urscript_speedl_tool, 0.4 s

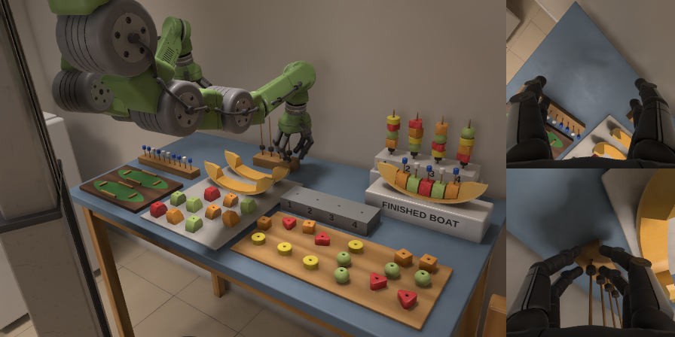R 77 523 1190, -8 98 21, -93 0 -36, 24, tips 18 -20 147, 18 20 147, -18 20 147, -18 -20 147. L -228 409 1409, 8 98 19, 99 -10 7, 126, tips 18 74 147, 18 -74 147, -18 -74 147, -18 74 147. Base. Camera 583, -3 43 90, 100 8 0

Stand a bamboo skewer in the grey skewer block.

speedl(in_tool([-0.009, -0.002, 0.011, 0.00, 0.00, 0.00]), a=5) # right
rq_move(206) # right
set_thumb([0.000, 0.000, 0.000]) # right
set_index([0.000, 0.000, 0.000]) # right
set_middle([0.000, 0.000, 0.000]) # right
set_ring([0.000, 0.000, 0.000]) # right
speedl(in_tool([0.000, 0.000, 0.000, 0.00, 0.00, 0.00]), a=5) # left
rq_move(0) # left
set_thumb([0.000, 0.000, 0.000]) # left
set_index([0.000, 0.000, 0.000]) # left
set_middle([0.000, 0.000, 0.000]) # left
set_ring([0.000, 0.000, 0.000]) # left
set_base([0.000, 0.000, 0.000])
